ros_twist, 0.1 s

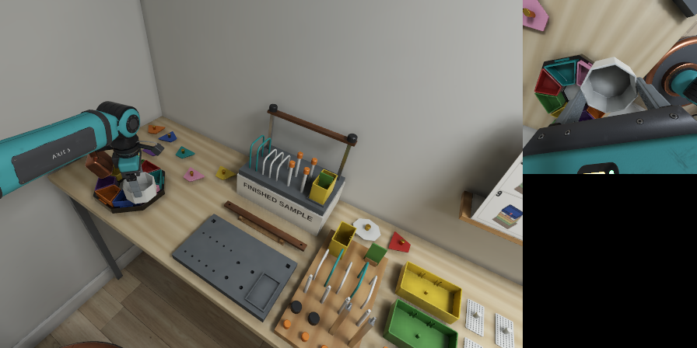R 610 -97 136, 0 0 -100, -92 -38 0, 88. Base. Camera 45 -512 764, 73 5 -68, 13 -99 7

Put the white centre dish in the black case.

twist: {linear: {x: 0.166, y: 0.181, z: -0.017}, angular: {x: -0.01, y: -0.01, z: -0.11}}
gripper: {position: 0.078}
cmd_vel: {linear: {x: 0.000, y: 0.000}, angular: {z: 0.00}}
